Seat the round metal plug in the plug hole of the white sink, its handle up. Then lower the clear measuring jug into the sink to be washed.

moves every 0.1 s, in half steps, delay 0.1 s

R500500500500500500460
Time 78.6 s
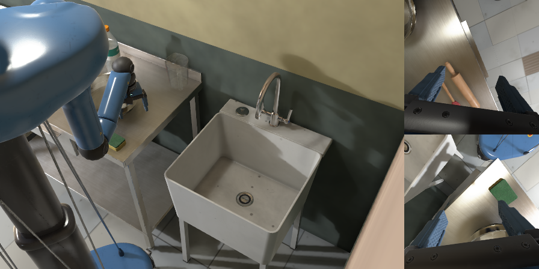C547 R419791553500600500407500462094e398758480 L295765595500600500407500462094e297719516

R504498502500502500460 L500498500
R512494506503504500460 L498496501
R525488513504510499460 L500492503
R541484521507518499466 L499490506503500500500
R557478532508524501500 L496488508
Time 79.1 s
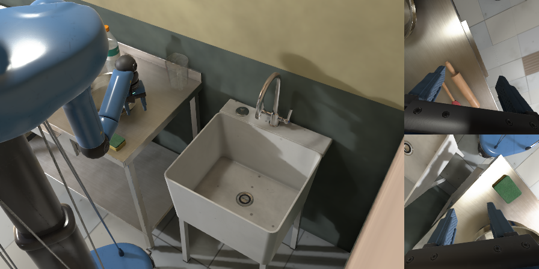C547 R421790554500600502406501466057e398758481 L295764595500600500407500462094e297718517

R572472538510530500500 L495484509
R580466542510534500500 L495478514503500500500
R583464542510534500500 L495476514504498499500
R585464541510534500500 L492472516504498499500
R586462540510534500500 L491468517506500501500
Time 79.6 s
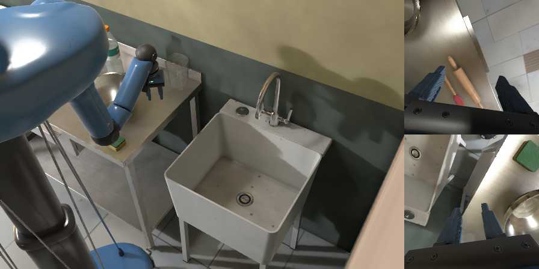C547 R444781566502599512400502497037e405757495 L294758599500600503408501461094e296715518

R585462538507534499500 L491464517506500501500
R584460536507536499500 L489460519506500501500
R584460536506536501500 L489460519506498501500
R585460535504536499500 L490460520506498501500
R585460535504536499500 L489458521506500501500
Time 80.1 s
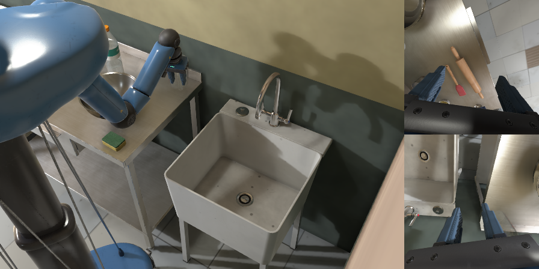C547 R467770576506598517405500531037e419751509 L291748604499600509408503461094e295710521

R584460534506536498500 L487458520506500501500
R584460534505534496500 L488458517506498501500
R584460534505534496500 L489458516507498499500
R584460534506536495500 L488460514507500499500
R586460532505536494500 L488460514506500501500
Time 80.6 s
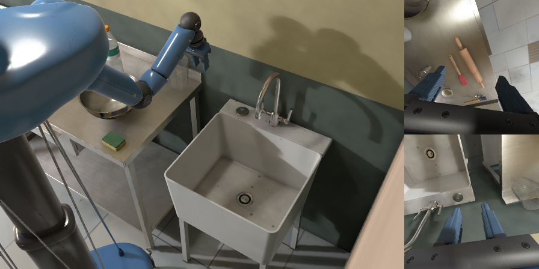C547 R489761585513598518419500558037e434741522 L288738609499599514408505460094e293703525

R586462532505534494500 L490464513
R585462535507534492500 L491468512503500500500
R587462534507536492500 L493474508506500501500
R584462531505534494500 L494478505
R575466528502530493500 L495482504503498500500
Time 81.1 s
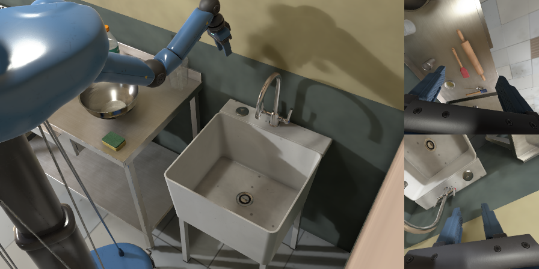C547 R513750595524596516443500582037e448725532 L285728613499598518408506460094e292697527

R561472524502526493500 L495484504
R543480517504518495500 L497490502
R526488510502510496500 L497494502
R511494504 L498496501
R503496500502502499500
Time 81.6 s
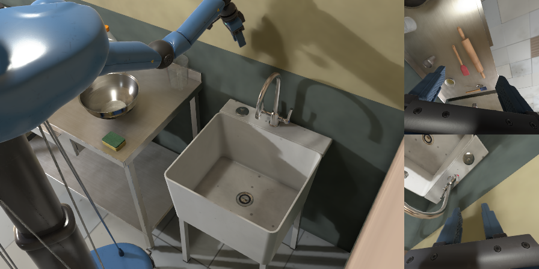C547 R528743600531594512462500593037e455710539 L284725614498598520409506460094e292695528

hold
hold
hold
R500502500
R500508500e500508500 L500506500e500512500
R500516500e500518500 L500516500e500520500
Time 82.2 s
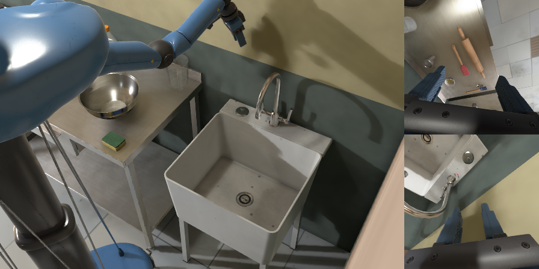C547 R529743600532594513463500593037e455710539 L284725614498598520409506460094e291695528

R500524500e500524500 L500524500e500526500
R500530500e500530500 L500530500e500532500
R499538498e500538500 L500538500e499540498
R499544498e499544498 L500544500e499546498
R500548500e499546498 L499548498e500550497
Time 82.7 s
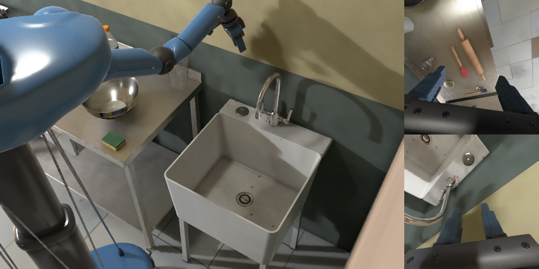C547 R529751600532594513463500593037e455718539 L284733614498598520409506460094e292703528

R500552500e499546498 L499552498e500552497
R500548500e499546498 L500548500e500548497
R500544500e500544500 L500546500e500546500
R500542500e500544500 L500542500e500544500
R499542498e500544500 L500540500e500544500
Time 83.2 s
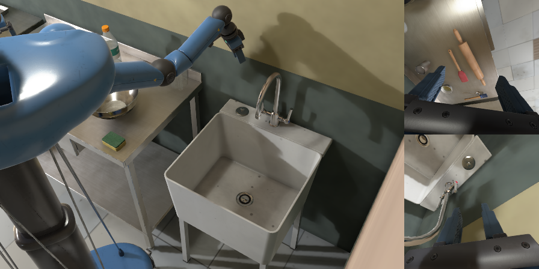C547 R529765601532594513463500593037e455731538 L284747614498598520409506460094e292716527

R499544498e499544498 L500544500e500546500
R500542500e500542500 L500542497e500546500
R500540500e500542500 L500540497e500546500
R500542500e500544500 L500542500e500544500
R499544498e500544500 L500544500e500544500
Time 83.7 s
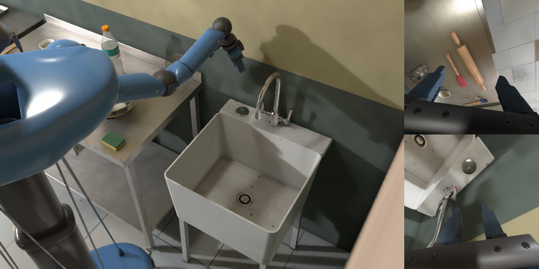C547 R529776601532594513463500593037e455743539 L284757614498598520409506460094e292728527

R499544498e499544498 L500544500e500544500
R500540500e500542500 L500540500e500544500
R500540500e500542500 L500540500e500544500
R500542500e500544500 L500542500e500546500
R502546499e499544498 L499546498e499548498
